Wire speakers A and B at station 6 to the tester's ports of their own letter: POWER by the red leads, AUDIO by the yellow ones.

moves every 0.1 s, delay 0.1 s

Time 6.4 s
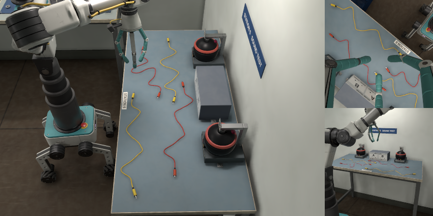C550 R474706475502598481485519597040t500475700i523514700m477514700e410626426

R528536453488497497500t500507498i491495497m509495497e511514494
R527536453488497497500t500502500i497498500m503498500e513516494
R527538453488497497500t500505499i495497499m505497499
R526539454488497497500t500506499i493496498m507496498
R526540455488497497500t500500501i499500500m501500500
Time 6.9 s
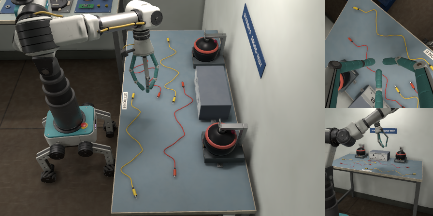C550 R486721454506594465483535592020t500484699i514508699m486508699e415631425

R525541455488497497500t500502500i496498500m504498500
R525542456489497497500t500496501i505503502m495503502
R524543457489497497500
R524545458489497497500t500497501
R523546459488497496500
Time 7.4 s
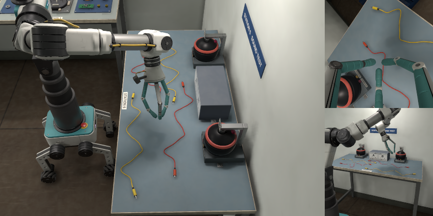C550 R498739434511587451481550584018t500484699i513508699m487508699e422636426

R522548461488497496500
R521547464489497496500e529527508
R517543470489497497500
R513537476490497497500
R508527484492497497500
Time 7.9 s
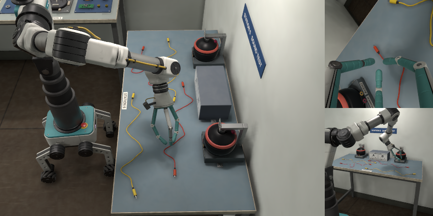C550 R507758416516577438480564574021t500483699i515509699m485509699e434645430

R505517491494498497500
R502508495
hold
R499500500
hold
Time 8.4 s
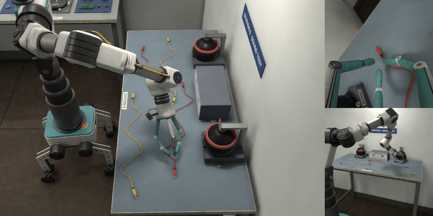C550 R510766411520571432480570568021t500483699i515509699m485509699e440649433

hold
R500501496
R501504491
R502509483
R502513479
